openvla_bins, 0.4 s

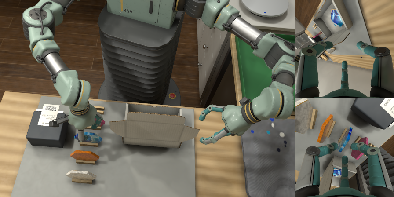R -214 107 1005, -6 52 85, 7 -85 52, 39, tips 0 -29 146, 23 13 146, -23 14 146. L 194 103 923, -60 38 70, 80 35 49, 69, tips 0 43 147, 37 -22 147, -37 -21 147. Camera 1854, 6 -52 -85

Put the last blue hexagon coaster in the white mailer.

127 139 146 128 128 128 49 128 132 129 124 125 128 132 126 128 128 128 128 128 128 128 125 128 128 128 128 128 128 128 128 128
